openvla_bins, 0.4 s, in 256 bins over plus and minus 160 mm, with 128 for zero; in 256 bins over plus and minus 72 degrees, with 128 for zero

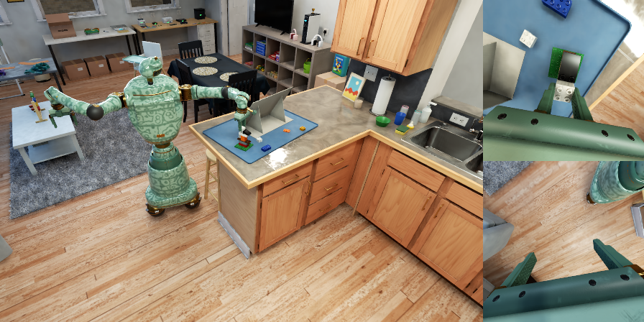R -1135 -235 1826, 0 80 60, 95 -18 24, 110. L 4 -220 1878, 0 80 61, -58 49 -65, 31. Base. Camera 1098, 0 -80 -60

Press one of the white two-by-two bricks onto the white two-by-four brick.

128 128 128 128 128 128 255 129 135 132 128 128 128 3 128 128 128
